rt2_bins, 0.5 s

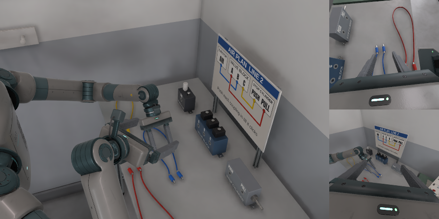R 505 -215 480, 71 54 -45, 57 -82 -9, 128. L 631 34 105, 8 -57 -82, -99 -14 0, 61. Base. Camera 299 -847 1118, 27 72 -64, 94 -34 1

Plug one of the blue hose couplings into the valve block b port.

0 128 128 128 128 128 128 0 130 113 106 128 129 128 199 128 128 128
